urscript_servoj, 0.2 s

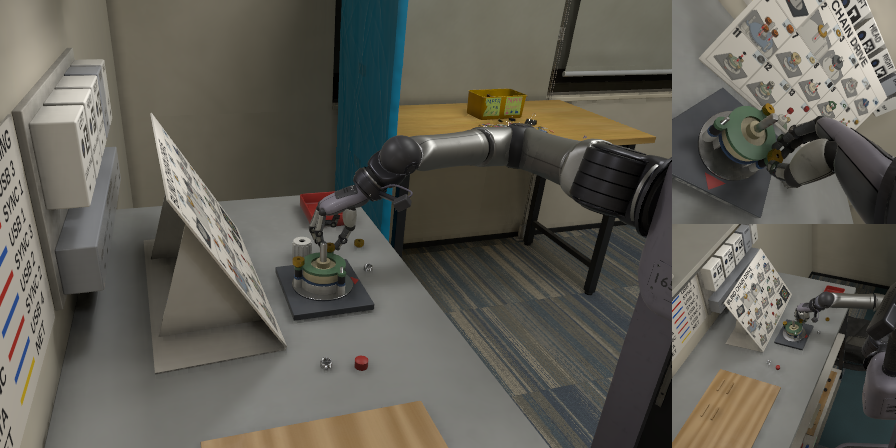R joints 105 119 78 121 -120 -58 37, 368 -479 72, 11 -5 -99, 88 -47 12, 11, tips 12 27 104, 20 51 105, 5 51 105, -8 34 54. Torso joints 657. Base. Camera 872 263 546, -51 -74 -43, -83 56 4
servoj([1.8401, 2.0708, 1.3537, 2.1054, -2.1020, -1.0049, 0.6463])
rq_move(220)
set_thumb([0.012, 0.027, 0.104])
set_index([0.020, 0.051, 0.105])
set_middle([0.005, 0.051, 0.105])
set_ring([-0.008, 0.034, 0.054])
set_torso([0.657])
set_base([0.000, 0.000, 0.0000])

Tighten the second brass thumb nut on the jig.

servoj([1.8480, 1.9633, 1.3138, 2.1730, -2.3690, -1.3064, 1.1986])
rq_move(255)
set_thumb([0.015, 0.045, 0.097])
set_index([0.018, 0.040, 0.101])
set_middle([0.005, 0.041, 0.101])
set_ring([-0.008, 0.034, 0.052])
set_base([0.000, 0.000, -0.0003])
